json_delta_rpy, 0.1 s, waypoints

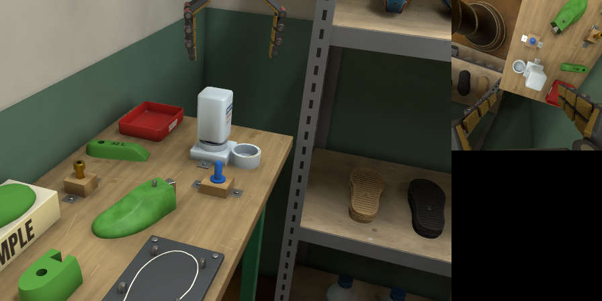R 543 -360 207, -2 -15 -99, 100 -1 -2, 132. Camera 633 477 465, -9 -88 -47, -100 7 6

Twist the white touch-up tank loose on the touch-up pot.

{"arm": {"position": {"x": 21.6, "y": -5.6, "z": -10.0}, "rotation": {"roll": 8.1, "pitch": -1.5, "yaw": -20.3}}}
